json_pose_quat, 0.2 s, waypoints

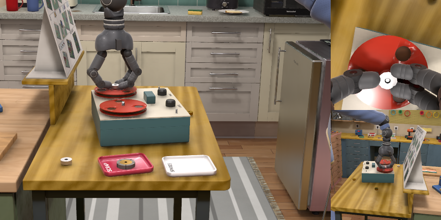R 793 -79 99, 0 0 -100, -83 -55 0, 14, tips 0 -19 157, 15 16 159, -15 18 160. Base. Camera 354 1443 512, 18 -94 -29, -98 -19 2
{"arm": {"position": [0.793, -0.079, 0.099], "rotation": [0.000, -0.881, 0.474, 0.002], "gripper": 0.014, "thumb": [0.000, -0.019, 0.157], "index": [0.015, 0.016, 0.159], "middle": [-0.015, 0.018, 0.160]}, "base": [0.000, 0.000, 0.000]}

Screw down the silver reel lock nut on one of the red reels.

{"arm": {"rotation": [0.001, -0.844, 0.537, 0.002], "gripper": 0.000, "thumb": [0.000, -0.013, 0.154], "index": [0.015, 0.010, 0.157], "middle": [-0.015, 0.010, 0.157]}}
